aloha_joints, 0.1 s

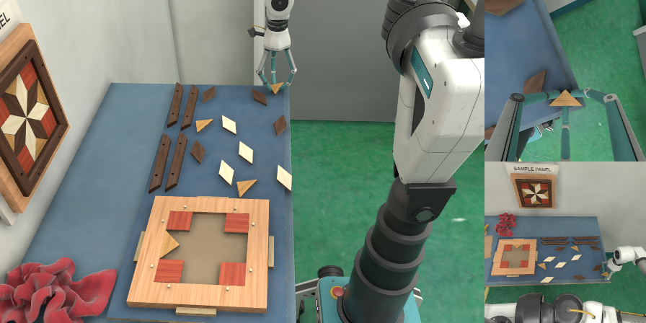R joints 94 107 -105 110 -96 77 -32, 294 -529 21, 0 0 -100, -81 -59 0, 27, tips 0 -19 199, 17 10 199, -18 11 199. Torso joints 340. Base. Camera 336 621 799, 4 -72 -70, -100 -4 -2
[1.636, 1.872, -1.831, 1.927, -1.673, 1.342, -0.561, 0.15, 0.000, -0.019, 0.199, 0.017, 0.010, 0.199, -0.018, 0.011, 0.199, 0.340, 0.000, 0.000, 0.000]

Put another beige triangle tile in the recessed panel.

[1.642, 1.879, -1.800, 1.936, -1.662, 1.379, -0.567, 0.07, 0.000, -0.013, 0.197, 0.009, 0.005, 0.196, -0.008, 0.005, 0.196, 0.340, 0.000, 0.000, 0.000]
